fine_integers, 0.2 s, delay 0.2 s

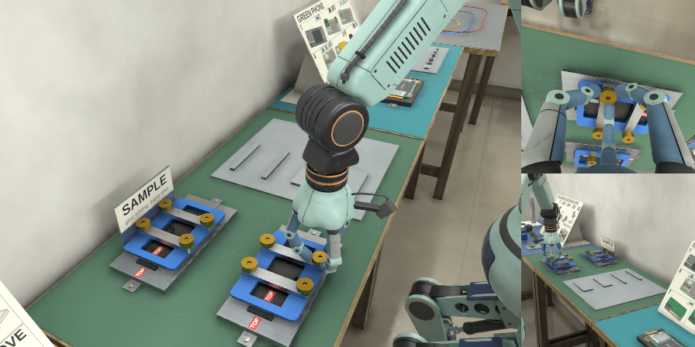R 297 323 54, 0 0 -100, 32 95 0, 25, tips 0 -21 145, 18 10 145, -17 11 145. Base. Camera 137 805 554, 40 -73 -56, -88 -47 -2
29692,32325,5378,-5025,-30996,6,2531,0,-2143,14540,1807,990,14525,-1651,1118,14469,0,0,0

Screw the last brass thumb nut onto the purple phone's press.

29638,32337,5377,9853,-29803,5,2180,0,-2102,14528,1731,950,14538,-1191,1081,14381,-13,-10,0
